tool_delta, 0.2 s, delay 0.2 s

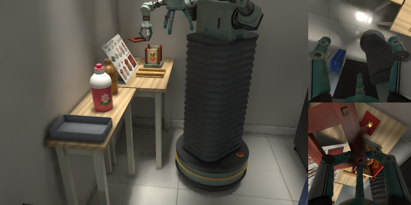R -71 511 2194, -2 100 0, 96 2 -29, 34, tips 0 -25 146, 21 13 145, -21 13 145. L 103 262 1339, 0 100 0, -59 0 81, 142, tips 0 82 147, 71 -41 147, -71 -41 147. Base. Camera 1465, -1 45 89, 100 2 0

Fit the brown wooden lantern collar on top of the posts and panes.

R503596482501498423485t500524488i472483482m527482482 L500500500 B500500500
